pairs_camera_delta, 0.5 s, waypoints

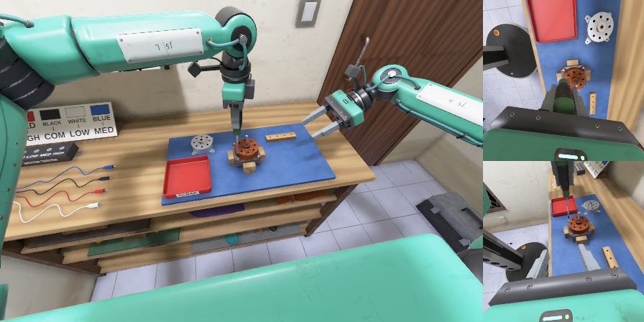R 209 -99 533, -80 48 35, -18 -76 63, 60. L -14 -115 503, 0 64 76, 12 -76 64, 29. Base. Head -10 50. Camera 548, 0 -64 -77

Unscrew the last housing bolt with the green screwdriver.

R: position x=+0 y=+0 z=+0 | L: position x=+0 y=+0 z=+1 rotation rx=-0.2 ry=+44.9 rz=+53.1 grip=-29 | base forward=+0 left=+0 turn_left=+0.0
